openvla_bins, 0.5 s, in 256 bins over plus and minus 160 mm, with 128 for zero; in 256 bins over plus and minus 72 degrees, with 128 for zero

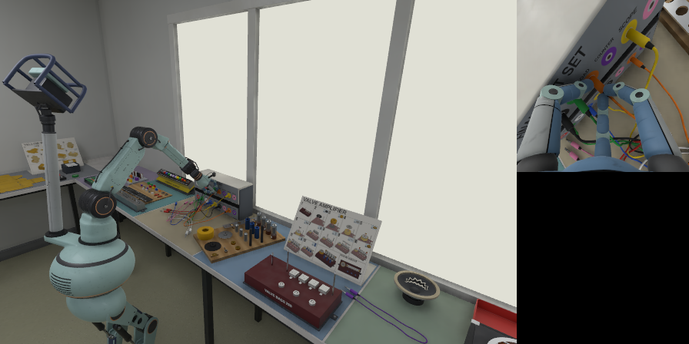R -281 128 1830, 56 63 53, -38 77 -51, 13, tips 0 -24 146, 9 5 145, -8 5 144. Base. Camera 857, 2 -95 -31

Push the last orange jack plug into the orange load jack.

125 129 125 128 128 128 16 128 130 128 136 133 132 118 134 133 128 128 128
